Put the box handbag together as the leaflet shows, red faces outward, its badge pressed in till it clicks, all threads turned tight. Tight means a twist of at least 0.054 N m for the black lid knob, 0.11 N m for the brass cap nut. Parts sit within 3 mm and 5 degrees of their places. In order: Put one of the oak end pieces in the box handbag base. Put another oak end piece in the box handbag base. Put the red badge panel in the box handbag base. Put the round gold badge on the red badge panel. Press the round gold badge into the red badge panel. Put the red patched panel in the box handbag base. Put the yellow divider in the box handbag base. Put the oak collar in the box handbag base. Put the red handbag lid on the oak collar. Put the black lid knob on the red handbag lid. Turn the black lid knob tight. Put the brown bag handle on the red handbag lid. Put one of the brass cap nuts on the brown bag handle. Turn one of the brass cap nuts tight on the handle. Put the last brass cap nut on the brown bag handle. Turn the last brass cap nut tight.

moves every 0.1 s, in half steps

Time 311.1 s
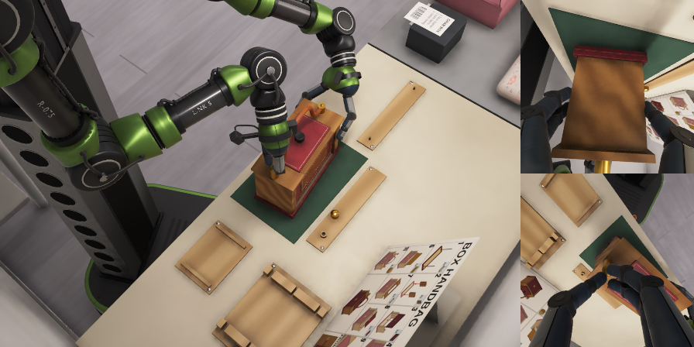C560 R495763410500600500477500597000t500491645i512507646m488507646e414709383 L523791454456559432584500445094t500556646i512445647m488445647e466703491

R500498500500358500500m500499500
R501498502499354498500
R501498502499354498500
R501496502501358496500
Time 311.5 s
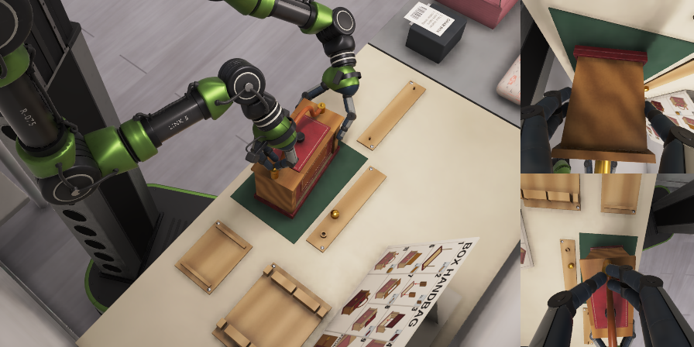C560 R495763410498600500410498543000t500491645i512506646m488506645e404709377 L523791454456559432584500445094t500556646i512445647m488445647e467703491

R502498501501368496500
R502506499503406495500
R502514499503454495500
R499514498501520498500
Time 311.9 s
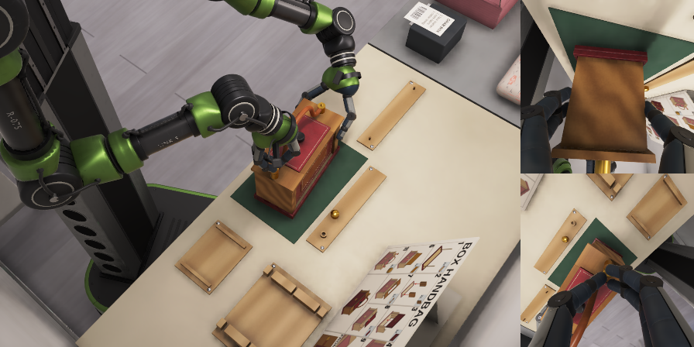C560 R495763410500600499401500486000t500491645i512506646m488506645e398708375 L523791454456559432584500445094t500556646i512445647m488445647e467703491

R498510499500574500500
R497506497500612500500
R499504496499634498500i500503501
R499504496499646498500i500506503m500501501
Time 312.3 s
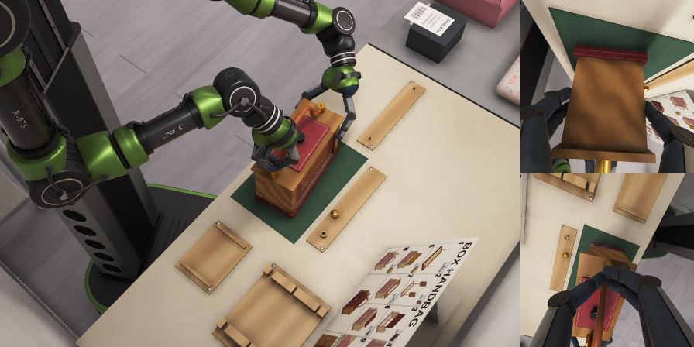C560 R495764410499600500406499535000t500491645i512502644m488506645e402709376 L523791454456559432584500445094t500556646i512445647m488445647e467703491

R497502497499650496500i500510505
R495502497498652499500i500514506
R495502497498650499500i500516506m500499500
R495494497498618501500i500519506
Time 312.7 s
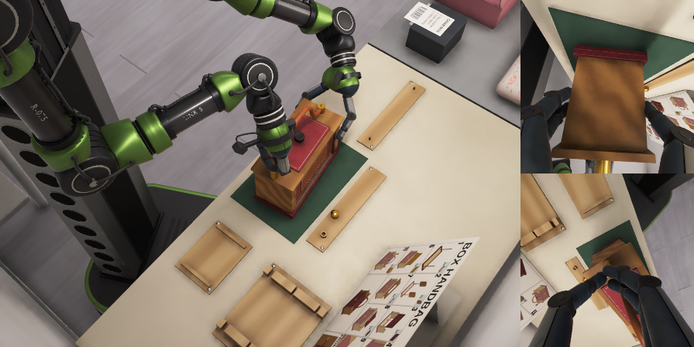C560 R495764410500600501453499588000t500491645i512503644m488507646e413709382 L523791454456559432584500445094t500556646i512445647m488445647e467703491

R495486497498572501500
R496484499i500502502
R498488499498512501500
R498492499i500491497
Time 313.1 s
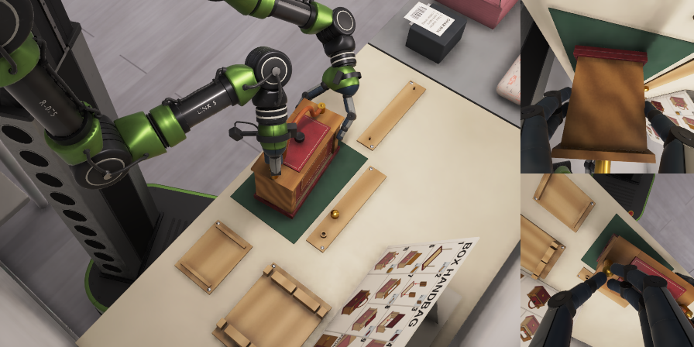C560 R494763410500600500493500600001t500491645i512511647m488506646e417708385 L523791454456559432584500445094t500556646i512445647m488445647e466703491

Ri500495498
hold
hold
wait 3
R500500500500454500500
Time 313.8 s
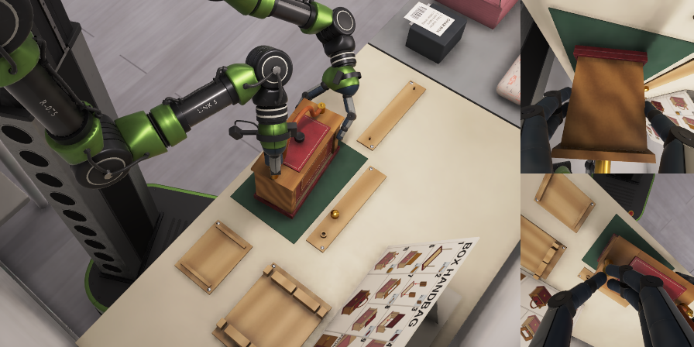C560 R494762410500600500493500600000t500491645i512506646m488506646e418708385 L523791454456559432584500445094t500556646i512445647m488445647e466703491

R500500500500408500500
R500500500500370500500
R499498498499358498500
R500498500499352498500
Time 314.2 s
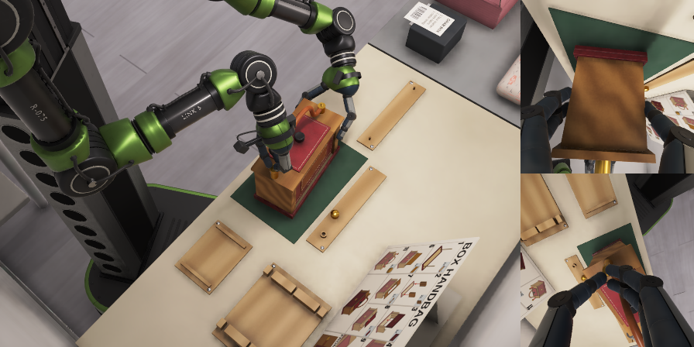C560 R495763410499600500439499579000t500491645i512506646m488506646e410709380 L523791454456559432584500445094t500556646i512445647m488445647e466703491

R500498500501352498500
R501498502501356498500
R501498502501364496500
R501504502501398496500
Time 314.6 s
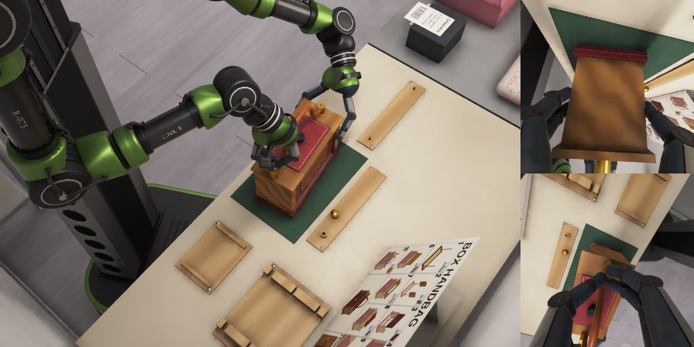C560 R495763410498600499400498509000t500491645i512506646m488506646e400708376 L523791454456559432584500445094t500556646i512445647m488445647e467703491

R500512500503444495500
R500516500501508498500
R497512497501564498500
R497506497500606500500
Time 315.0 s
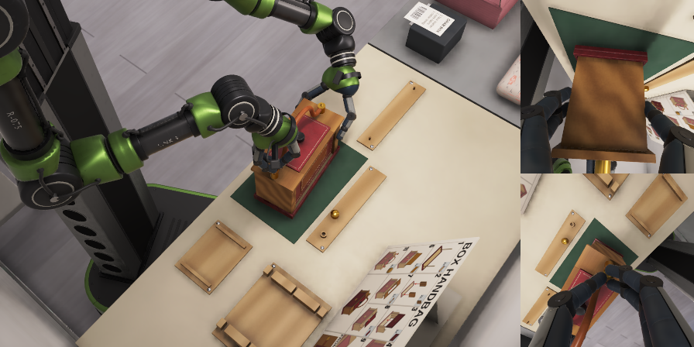C560 R495764410499600500400499498000t500491645i512505645m488506645e399708375 L523791454456559432584500445094t500556646i512445647m488445647e467703491

R499506496499630498500i500501500
R499504496499644498500i500503501m500503501
R499504496499650496500i500505502m500504502
R499504496497652497500i500506503m500505503
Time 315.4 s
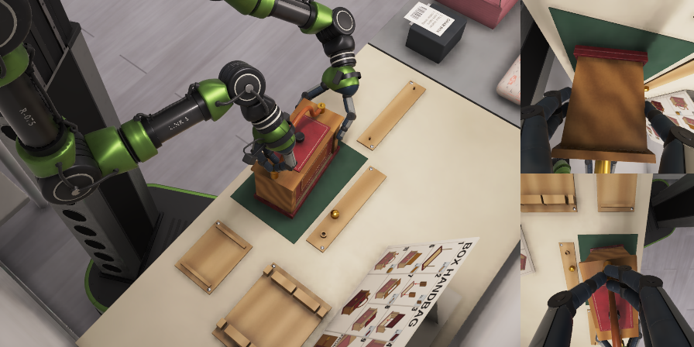C560 R495764410499600501419499558000t500491645i512505644m488505644e407709379 L523791454456559432584500445094t500556646i512445647m488445647e467703491

R498504499498652499500i500507503m500506504
R498498499498626499500i500509504
R498490499498580501500
R500486500498514501500
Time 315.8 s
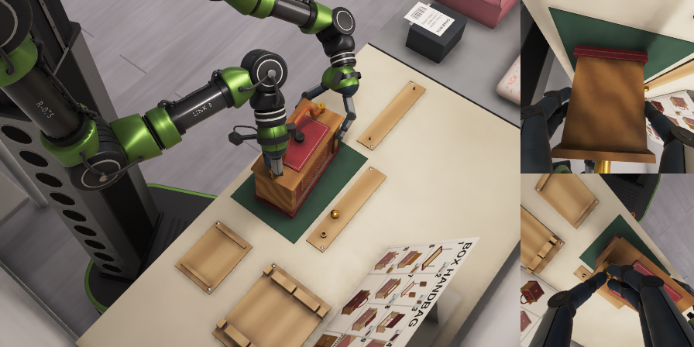C560 R494764410501600501487499599002t500491645i512511648m488509647e417708384 L523791454456559432584500445094t500556646i512445647m488445647e467703491

R499488498498446501500i500495498m500497498
R500492500500394500500
R499496498500366500500
R500496500499356498500i500498499
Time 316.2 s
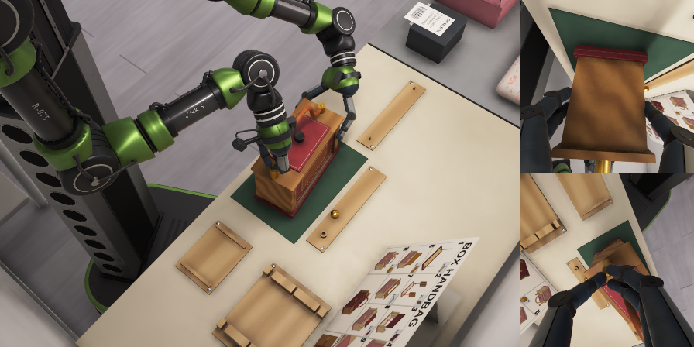C560 R495763410499600501447499585000t500491645i512507646m488506646e411709381 L523791454456559432584500445094t500556646i512445647m488445647e466703491

R500496500499352498500
R501498502499354498500
R501498502501358496500
R502500501503378495500
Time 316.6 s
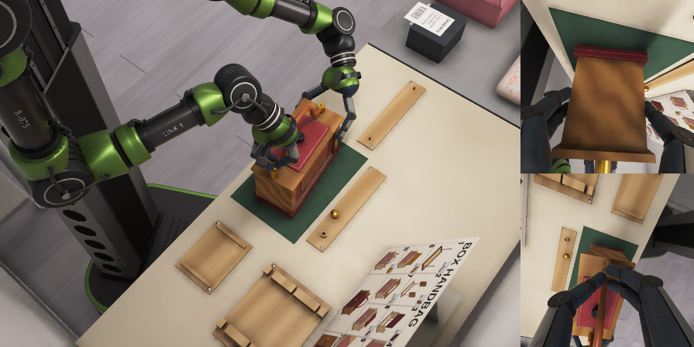C560 R495763410498600499402498518000t500491645i512506646m488506645e401708376 L523791454456559432584500445094t500556646i512445647m488445647e467703491

R502508501503420495500
R502514499501476496500
R499514498501538498500
R497508497502586499500
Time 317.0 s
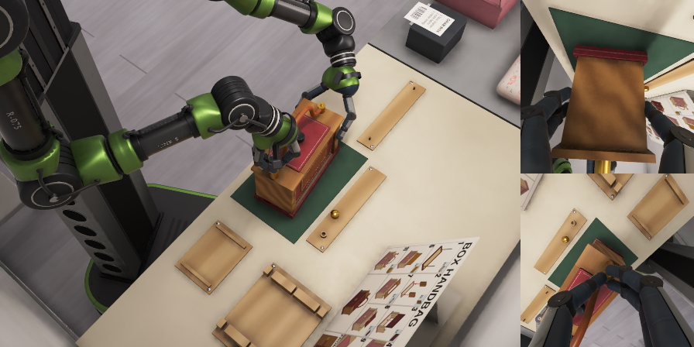C560 R495764410500600499401500488000t500491645i512506645m488506645e398708375 L523791454456559432584500445094t500556646i512445647m488445647e467703491

R497506497500620500500m500500501
R499504496499638498500i500503501m500501502
R499504496499648498500i500505502m500503503
R499504496497650497500i500507503m500505504
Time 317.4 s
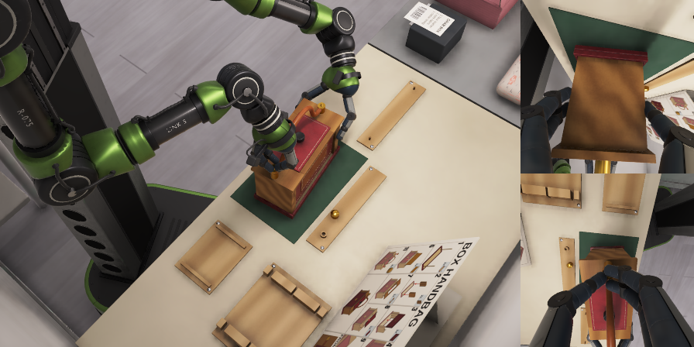C560 R495764410499600501413499549000t500491645i512504645m488504644e405709378 L523791454456559432584500445094t500556646i512445647m488445647e467703491

R498504499498652499500i500508504m500506504
R498502499498644499500i500509504m500507504
R498496499498606499500
R499488498498552501500i500496498m500502500
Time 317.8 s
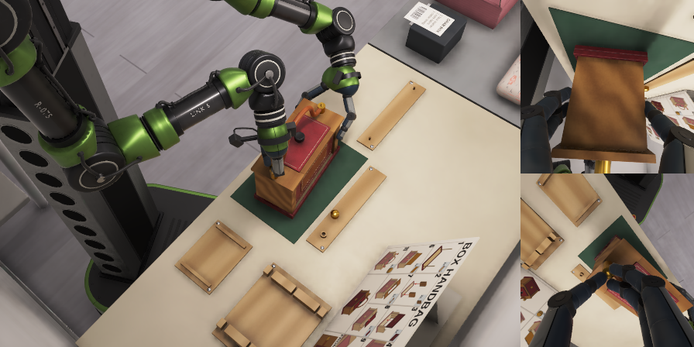C560 R494764410501600501483499599002t500491645i512512648m488508647e416708384 L523791454456559432584500445094t500556646i512445647m488445647e467703491

R499484498498478501500i500494497
R499488498498416501500m500497498
R498494499498376501500
R500496500500360500500
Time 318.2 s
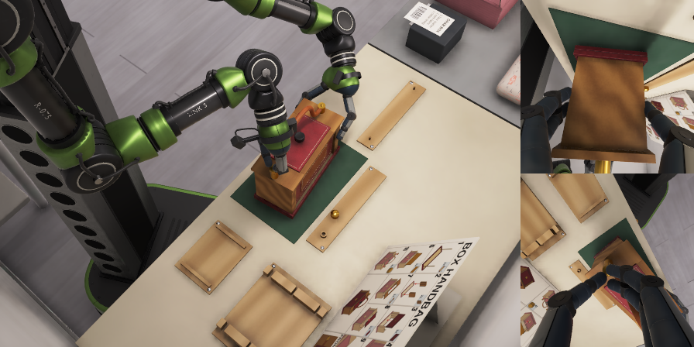C560 R495763410500600500455499590000t500491645i512507646m488506645e412709382 L523791454456559432584500445094t500556646i512445647m488445647e466703491

R500498500499354498500
R502498501499354498500
R501498502501356496500
R501498502501362496500
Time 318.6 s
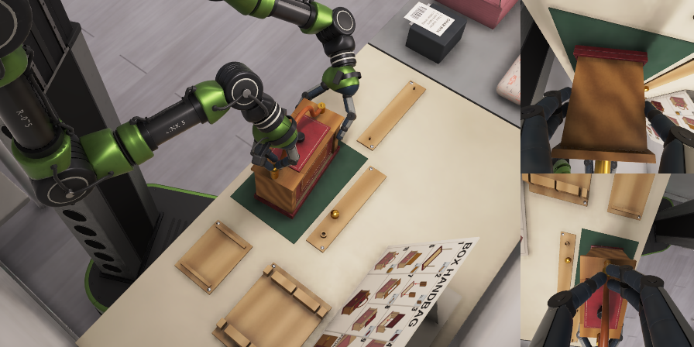C560 R495763410498600499404498528000t500491645i512507645m488506645e402709376 L523791454456559432584500445094t500556646i512445647m488445647e467703491

R502504501503398495500
R502512499
R502514499501508498500
R497512497500564500500
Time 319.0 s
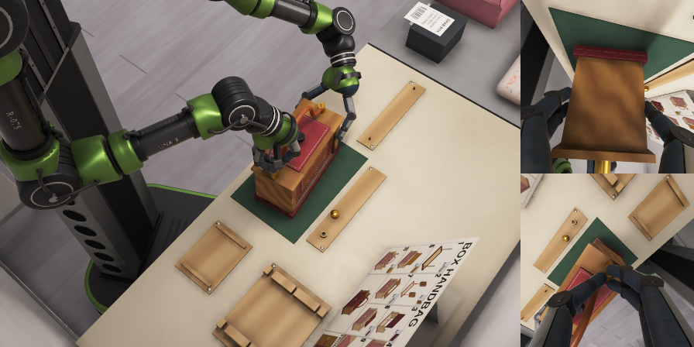C560 R495764410500600500401500488000t500491645i512507645m488506645e398708375 L523791454456559432584500445094t500556646i512445647m488445647e467703491

R497506497500606500500
R497506497499632498500
R499504498499644496500m500502502
R499504498499650496500i500502502m500504504
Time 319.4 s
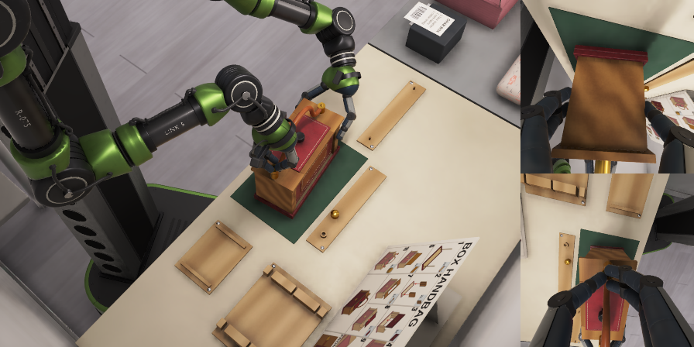C560 R495764410499600500413499550000t500491645i512505645m488505644e404709377 L523791454456559432584500445094t500556646i512445647m488445647e467703491

R499504498499652496500i500503502
R499504498498652499500i500504503m500505504
R499500498498626499500i500505502m500507504
R499490498496580501500
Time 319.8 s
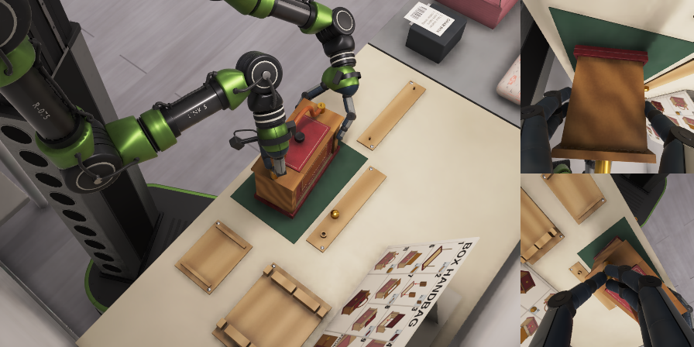C560 R494764410501600501477499597000t500491645i512505646m488504645e415708383 L523791454456559432584500445094t500556646i512445647m488445647e467703491

R499486498498540501500
Ri500498499m500499498
hold
Ri500497499
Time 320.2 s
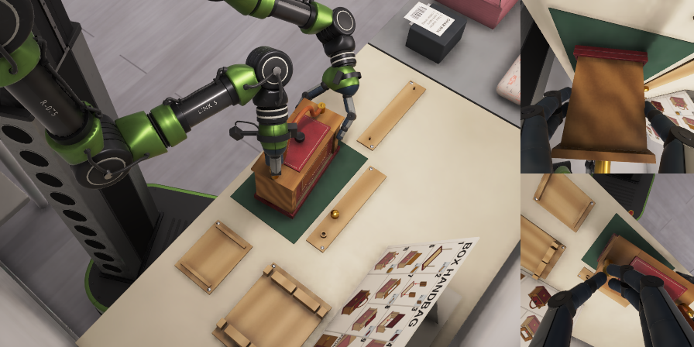C560 R495763410500600500493500600000t500491645i512507646m488507646e418708385 L523791454456559432584500445094t500556646i512445647m488445647e466703491

hold
hold
hold
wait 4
R499498498500454500500
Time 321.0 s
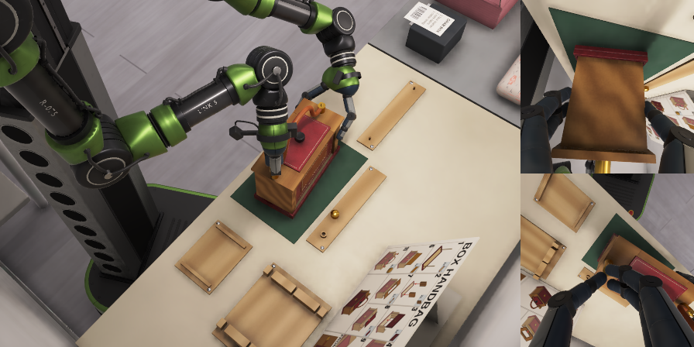C560 R495762409500600500494500600000t500491645i512506646m488506645e418708385 L523791454456559432584500445094t500556646i512445647m488445647e466703491

R500498500500406500500
R500500500500370500500
R499498498500356500500
R499498498499352498500
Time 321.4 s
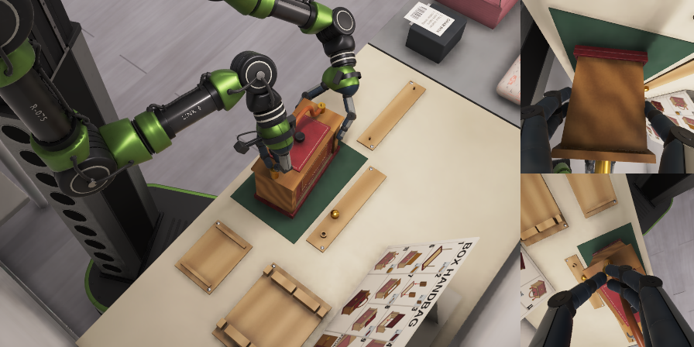C560 R495763410499600500439499579000t500491645i512506646m488506645e410709380 L523791454456559432584500445094t500556646i512445647m488445647e466703491

R500498500499352498500
R501498502501356496500
R501498502501364496500
R501506502503398495500
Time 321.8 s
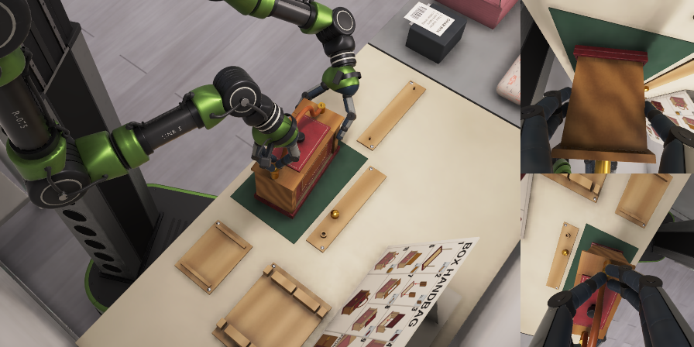C560 R495763410498600499402498518000t500491645i512506646m488506645e400708376 L523791454456559432584500445094t500556646i512445647m488445647e467703491

R500514500
R500516500501508498500
R497510497502564499500
R497506497500606500500m500500501
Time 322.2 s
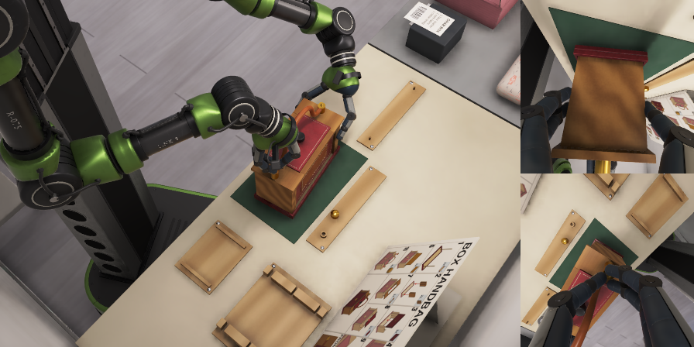C560 R495764410499600500400499497000t500491645i512505645m488506644e399708375 L523791454456559432584500445094t500556646i512445647m488445647e467703491

R497504497499632498500i500502500m500500502
R499504498499644498500m500501503
R499504498497650497500i500501500
R499504496498652499500m500503504
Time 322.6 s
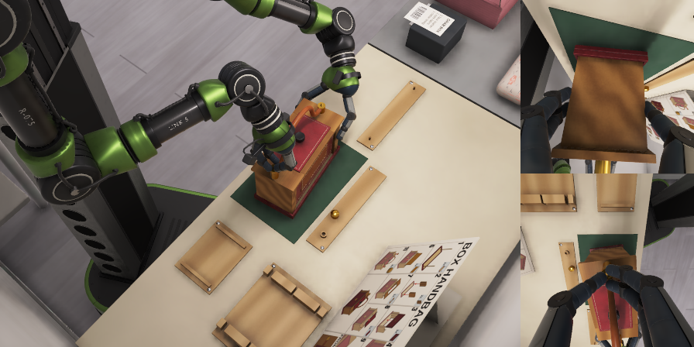C560 R495764410499600501419498558000t500491645i512506645m488504645e407709379 L523791454456559432584500445094t500556646i512445647m488445647e467703491

R499504496498652499500m500505504
R499500496498626499500m500508504
R499492496496582499500m500509503
R501488498496514501500m500511502
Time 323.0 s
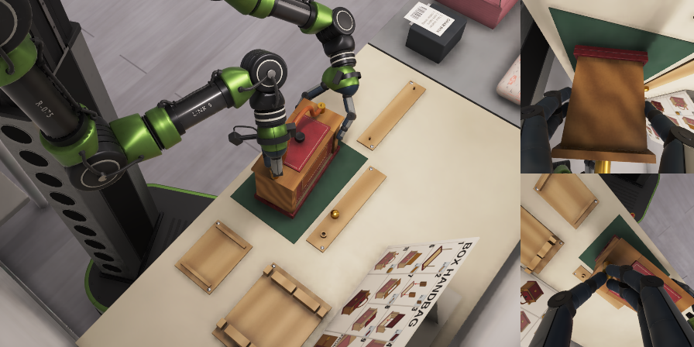C560 R494764410501600501487499599000t500491645i512507646m488507647e416708384 L523791454456559432584500445094t500556646i512445647m488445647e467703491

R501488498498446501500m500507501 Lt500490500i500509500m500511501
R500490500500394500500m500497498
R498496499500366500500m500494498
R500498500499356498500m500494498 Lt500491501i500508501m500509501
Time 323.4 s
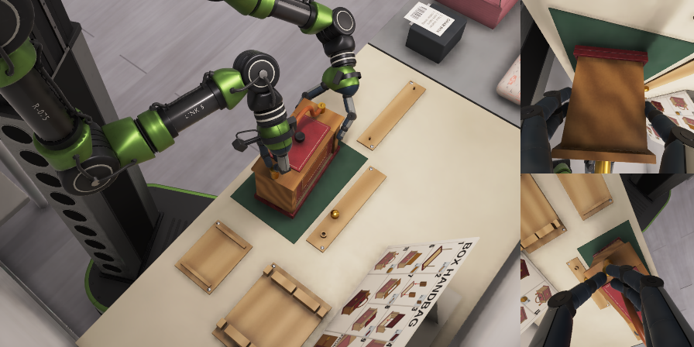C560 R495763410499600501447499584000t500491645i512507646m488510647e411709381 L523791454456559432584500445094t500556645i512445647m488445647e466703491

R500498500499354498500m500496499 Lt500493501i500506501m500507501
R502498501499354498500 Lt500494501i500504501m500505501
R501496502501358496500 Lt500495500i500504500
R502500501503378495500 Lt500493500i500506500m500506500
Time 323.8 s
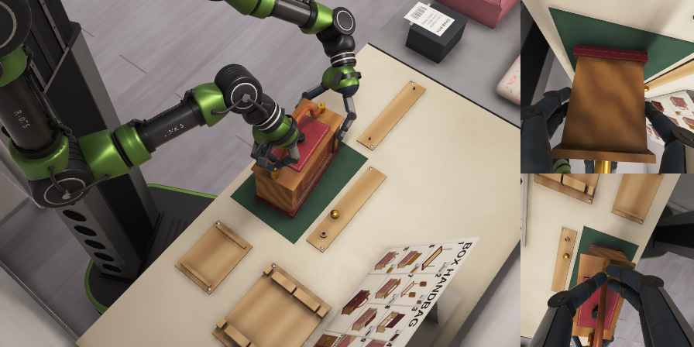C560 R495763410498600499402498518000t500491645i512507646m488506646e401708376 L523791454456559432584500445095t500557645i512444647m488444647e467703491

R502508501503420495500 Lt500491501i500508500m500508500
R502514499503476495500 Lt500492501i500507500
R499514498501538498500 Lt500495501i500504501m500505501
R497508497500586500500 Lt500496501i500503501m500504501
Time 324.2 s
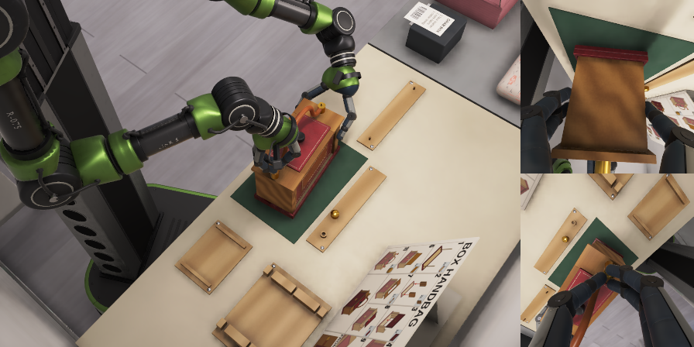C560 R496764410500600500401500488000t500491645i512507646m488506645e398708375 L523791454456559432584500445095t500557645i512445647m488445647e467703491

R497506497500620500500 Lt500497500i500502500m500503500
R499504496499638498500m500502502 Lt500495501i500503500m500504500
R499504496499648498500 Lt500491501i500506500m500506500
R499504496497650497500m500504504
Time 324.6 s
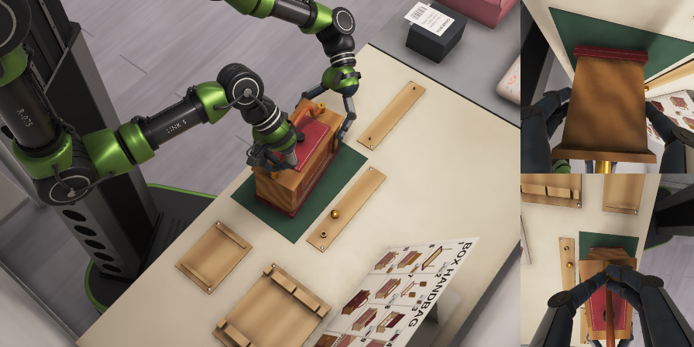C560 R495764410499600501419498558000t500491645i512507645m488505644e405709378 L523791454456559432584500445095t500557645i512445647m488445647e467703491

R497504497498652499500m500505504 Lt500493501
R497502497496644499500m500506504 Lt500494501i500504501m500505501
R497494497496606501500m500507504 Lt500495501m500504501
R499488496496552501500m500508504 Lt500496501
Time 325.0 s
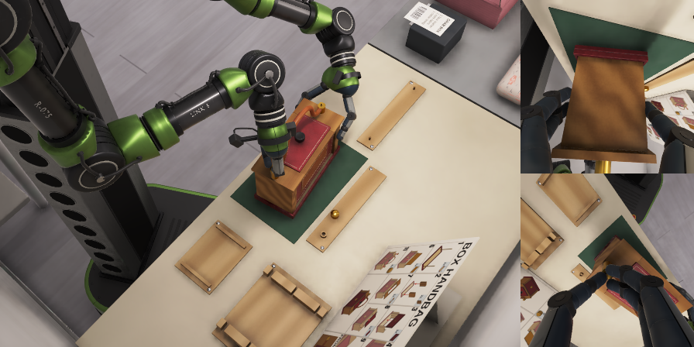C560 R494764410501600501476499597000t500491645i512507645m488505646e416708384 L523791454456559432584500446095t500557645i512444647m488445647e467703491

R499488498498478501500m500508503 Lt500493500i500505500m500506500
R499490498500418500500m500500499 Lt500490501i500509501m500509501
R498494501500378500500m500496497 Lt500487501i500511501m500512501
R500496500499360498500m500495497 Lt500489501i500510501m500510501
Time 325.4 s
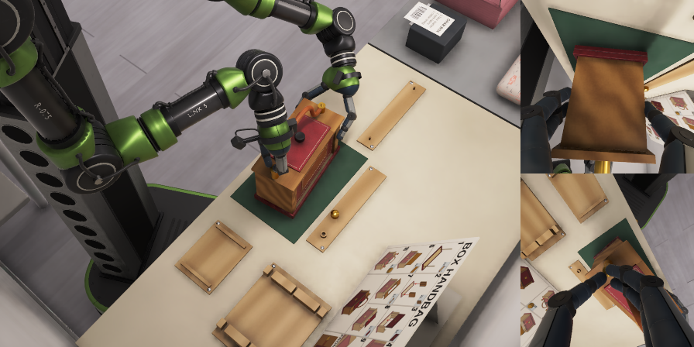C560 R495763410499600501455499590000t500491645i512507645m488510647e412709382 L523791454456559432584500445094t500556645i512445647m488445647e466703491

R500498500499354498500m500496498 Lt500491501i500508501m500508501
R502498499499352498500 Lt500492501i500507501
R501498502499356498500 Li500506500m500507500
R501498502501364496500 Li500507500
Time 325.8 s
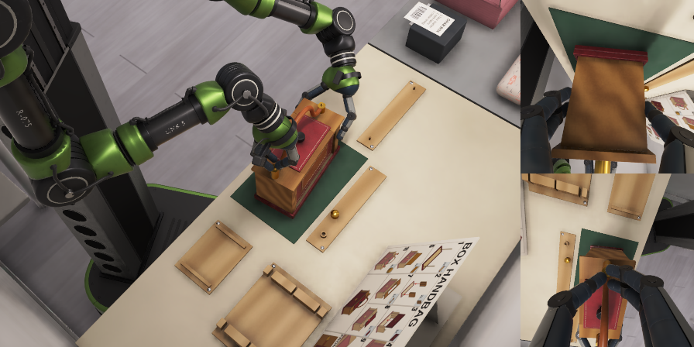C560 R495763410498600499404498528000t500491645i512507645m488507645e402709376 L523791454456559432584500445095t500556646i512445647m488445647e467703491

R502504501503398495500 Lt500491501
R502512499503444495500 Lt500492501m500507501
R500514500501508498500 Lt500493501i500506501m500506501
R498512499501564498500 Lt500494501i500505501
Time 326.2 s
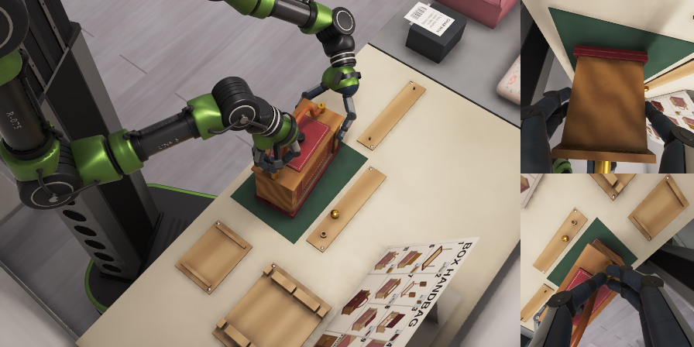C560 R495764410499600499401499488000t500491645i512507645m488506645e398708375 L523791454456559432584500446095t500557646i512445647m488445647e467703491

R497506497501606498500 Lm500505501
R499504496499632498500m500500502 Lt500492501i500506501m500506501
R499504496499644498500m500502503 Lt500490501i500508501m500508501
R499504496498650499500 Lt500488500i500509500m500510500
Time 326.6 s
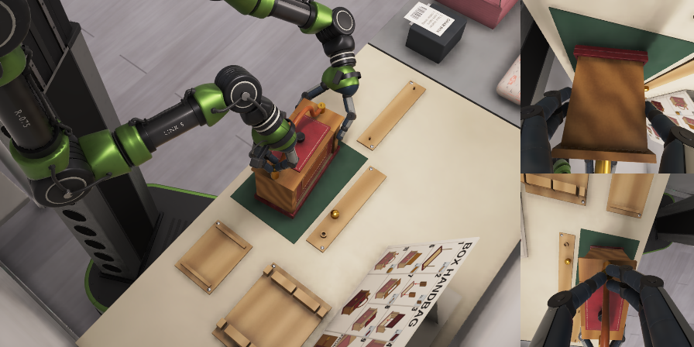C560 R495764410499600501413499549000t500491645i512507645m488505645e404709377 L523791454456559432584500445095t500557646i512445647m488445647e467703491

R499504496498650499500m500504504 Lt500487500i500510500
R497504497498652499500m500505504
R497500497498626499500m500506504 Lt500490501i500508501m500508501
R497490497496582501500m500508504 Lt500493501i500505501m500506501
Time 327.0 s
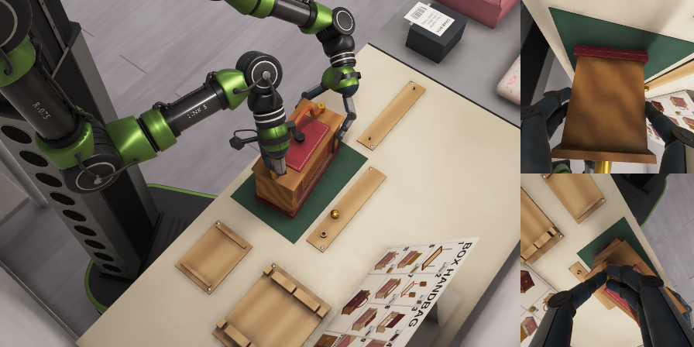C560 R494764410500600502468499595000t500491645i512507645m488505646e415708383 L523791454456559432584500445094t500556645i512445647m488445647e467703491

R499488496m500509503 Lt500495501i500504501m500504501
R499488496498516501500m500508501 Lt500497500i500503500m500504500
R498492499m500499498 Li500505500
Rm500495497 Lt500494501i500507501m500507501
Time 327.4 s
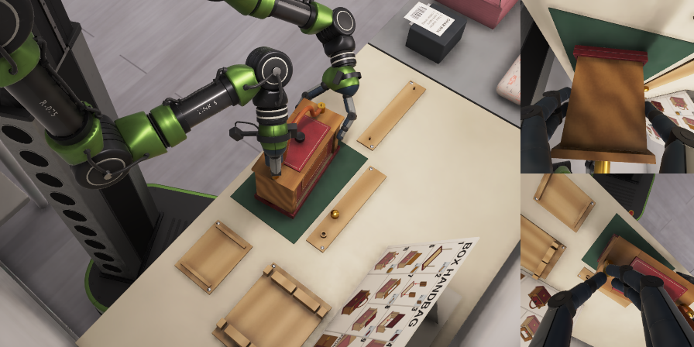C560 R495763409500600500493500600001t500491645i512507645m488512648e418708385 L523791454456559432584500445096t500557645i512444647m488444647e466703491

Rm500494498 Lt500494501i500505501m500506501
Lt500496501i500503501m500504501
Li500504500
Lt500494501i500506500m500506500
Lt500490501i500508501m500509501
R499498498 Li500509501
Lt500491501i500508501
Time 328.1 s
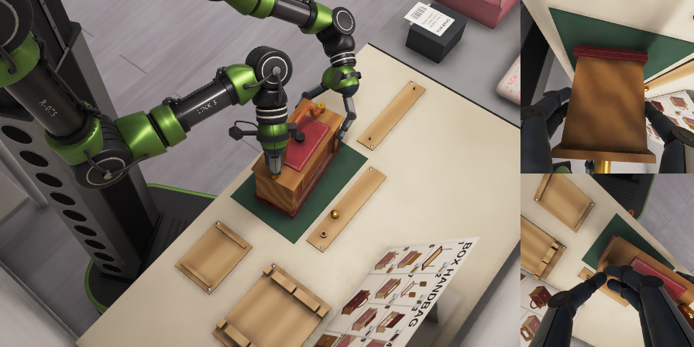C560 R495763410500600500494500600000t500491645i512507645m488506646e418708385 L523791454456559432584500445095t500556645i512444647m488445647e466703491

Lm500508501
Li500507500
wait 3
Lt500492501m500507501
Lt500493501
Li500506501
hold
Lt500492501i500507501
Lt500490501i500509501m500508501
Lt500489501m500509501
R498500499500474500500 Lm500510500
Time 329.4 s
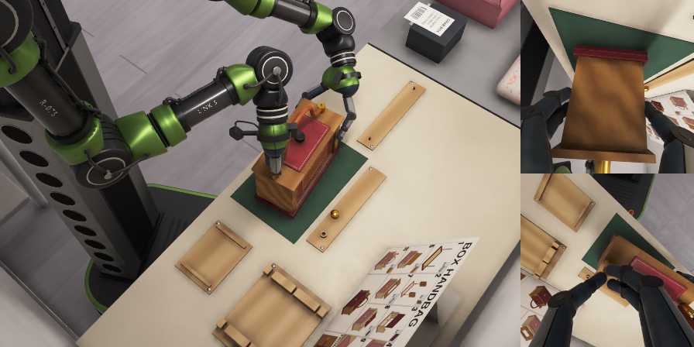C560 R495762409500600500493500600000t500491645i512507645m488506646e418708385 L523791454456559432584500445094t500556646i512445647m488445647e466703491

R499500498500430500500
R499500498500388500500
R499500498500364500500
R500498500500356500500 Lt500491501m500508501
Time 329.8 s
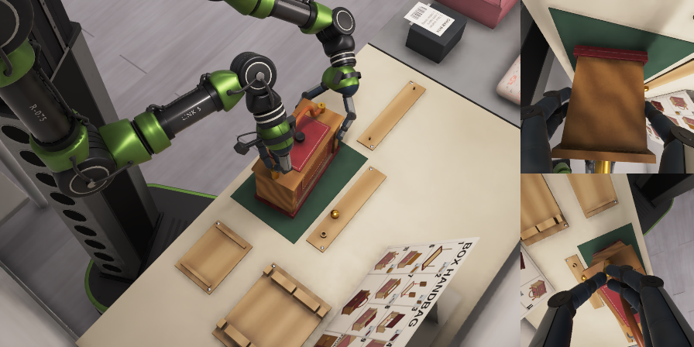C560 R495763410499600500438499579000t500491645i512507645m488506646e411709381 L523791454456559432584500446094t500556646i512445647m488445647e466703491

R500498500499352498500 Li500508501
R502498501501354498500 Lt500492501m500507501
R501498502501358496500
R502500501503378495500 Lt500491501m500509501
